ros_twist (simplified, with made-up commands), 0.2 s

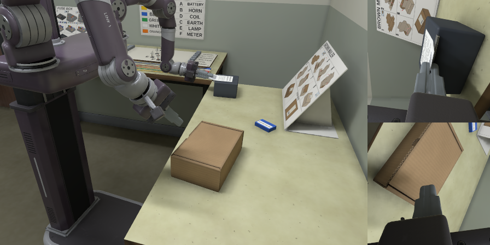R 465 -136 186, 39 54 -74, 45 59 67, 0. L 378 519 81, 98 13 -16, -16 -3 -99, 0. Base. Camera 715 -749 549, -31 82 -49, 93 36 1

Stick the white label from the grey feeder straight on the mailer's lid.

right_twist: {linear: {x: 0.033, y: -0.001, z: -0.011}, angular: {x: 0.00, y: 0.00, z: 0.00}}
right_gripper: {position: 0.000}
left_twist: {linear: {x: -0.129, y: -0.021, z: 0.054}, angular: {x: 0.00, y: 0.00, z: 0.00}}
left_gripper: {position: 0.000}
cmd_vel: {linear: {x: 0.000, y: 0.000}, angular: {z: 0.00}}
